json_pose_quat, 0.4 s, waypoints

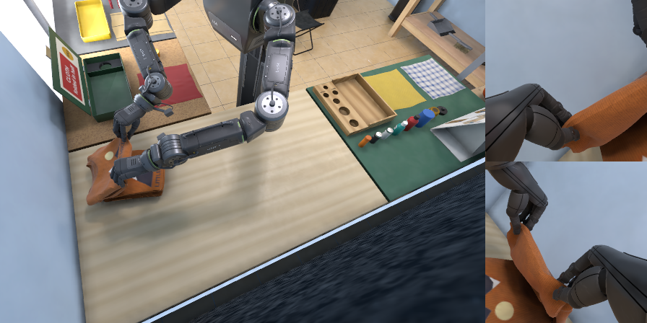R 644 119 165, 50 4 -86, 86 7 50, 2, tips 14 31 105, 19 47 107, 1 45 106, -11 40 103, -23 40 92. L 721 239 164, 46 -21 -86, -79 36 -50, 3, tips 14 -29 105, 18 -44 106, 2 -44 106, -11 -39 102, -23 -40 92. Base. Camera 677 662 819, -37 -31 -88, -75 66 8
{"right": {"position": [0.644, 0.119, 0.165], "rotation": [0.178, 0.653, 0.711, 0.190], "gripper": 0.002, "thumb": [0.014, 0.031, 0.105], "index": [0.019, 0.047, 0.107], "middle": [0.001, 0.045, 0.106], "ring": [-0.011, 0.040, 0.103], "little": [-0.023, 0.040, 0.092]}, "left": {"position": [0.721, 0.239, 0.164], "rotation": [0.141, -0.523, 0.812, -0.219], "gripper": 0.003, "thumb": [0.014, -0.029, 0.105], "index": [0.018, -0.044, 0.106], "middle": [0.002, -0.044, 0.106], "ring": [-0.011, -0.039, 0.102], "little": [-0.023, -0.040, 0.092]}, "base": [0.000, 0.000, 0.000]}

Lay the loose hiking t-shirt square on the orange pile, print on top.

{"right": {"position": [0.613, 0.141, 0.128], "rotation": [0.170, 0.658, 0.710, 0.185], "gripper": 0.000, "thumb": [0.017, 0.067, 0.085], "index": [0.016, 0.023, 0.096], "middle": [0.004, 0.035, 0.101], "ring": [-0.011, 0.039, 0.102]}, "left": {"position": [0.690, 0.260, 0.128], "rotation": [0.128, -0.508, 0.825, -0.213], "gripper": 0.000, "thumb": [0.018, -0.065, 0.086], "index": [0.016, -0.022, 0.095], "middle": [0.004, -0.033, 0.100], "ring": [-0.011, -0.038, 0.102]}, "base": [0.000, 0.000, -0.001]}
